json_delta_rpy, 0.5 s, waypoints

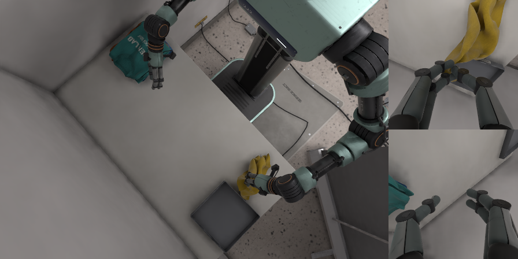R 433 -232 207, 53 37 -76, 23 80 55, 50, tips 0 -34 145, 12 33 147, -12 33 146. L 427 334 211, 27 -26 -93, -16 94 -31, 0, tips 0 4 144, 12 -6 147, -12 5 143. Base. Camera 528 114 1322, -7 -7 -99, -74 68 0

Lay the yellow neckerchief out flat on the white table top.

{"right": {"position": {"x": 0.2, "y": 0.1, "z": 0.0}, "grip": 0.40, "thumb": {"thumb_x": 0.0, "thumb_y": -0.1, "thumb_z": 0.0}, "index": {"index_x": 0.0, "index_y": 0.7, "index_z": -0.1}, "middle": {"middle_x": 0.0, "middle_y": 0.1, "middle_z": -0.1}}, "left": {"position": {"x": 9.2, "y": -28.9, "z": 66.1}, "rotation": {"roll": -8.2, "pitch": -6.2, "yaw": -0.3}, "thumb": {"thumb_x": 0.0, "thumb_y": -25.2, "thumb_z": -16.7}, "index": {"index_x": 0.0, "index_y": 24.1, "index_z": -13.7}, "middle": {"middle_x": 0.0, "middle_y": 14.4, "middle_z": -9.0}}, "base": {"forward": -0.1, "left": 0.3, "turn_left": 0.0}}
